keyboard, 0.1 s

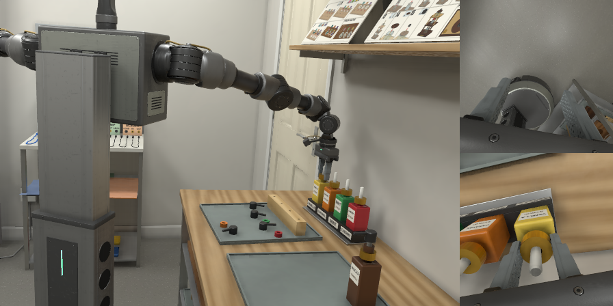R 406 446 1657, 0 100 0, -29 0 96, 37. L -739 364 1881, 0 100 0, 89 0 47, 68. Base. Camera 598, 2 22 97, 100 -7 0

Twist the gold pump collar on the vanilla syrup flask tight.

R> f1 z15
